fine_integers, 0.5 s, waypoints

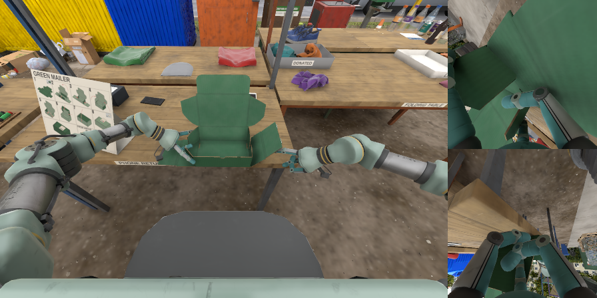R 475 -246 831, 30 54 -79, -56 77 31, 56, tips 0 7 134, -18 -10 95, -73 35 148. L 570 146 805, -2 -74 -68, 2 68 -74, 142, tips 0 -27 116, 93 -53 131, -92 -50 134. Base. Head 0 50. Camera 101 -1 1380, 64 0 -77, 0 -100 0
47520,-24555,83075,-6869,25098,6420,5577,0,651,13402,-1808,-990,9516,-7254,3497,14810,56967,14633,80509,-390,-28690,12622,14210,0,-2670,11609,9335,-5288,13063,-9199,-4992,13439,0,0,0,12,8715

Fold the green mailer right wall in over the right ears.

50979,-19505,84896,-10104,23679,8169,5643,0,616,13457,-1777,-1004,9540,-7316,3553,14778,56849,14548,79992,-454,-28592,12741,12831,0,-2441,11833,9127,-5256,13216,-8917,-5042,13646,-5,-4,3,21,8714
